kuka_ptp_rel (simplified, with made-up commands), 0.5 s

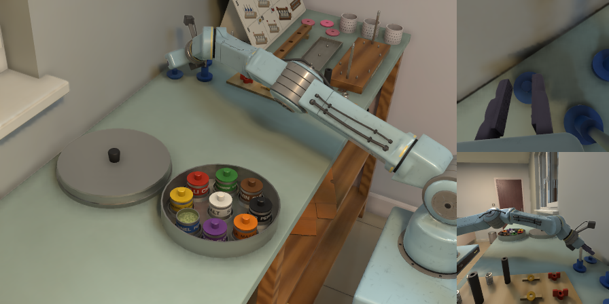R joints 7 75 -46 36 50 32 155, 879 -295 56, 72 -34 -60, -42 -91 1, 26. Torso joints 431. Camera 77 1107 920, 33 -73 -59, -89 -44 5

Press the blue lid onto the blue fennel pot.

PTP_REL {A1 -0.07, A2 1.06, A3 1.20, A4 0.71, A5 1.12, A6 -2.22, A7 -0.56}
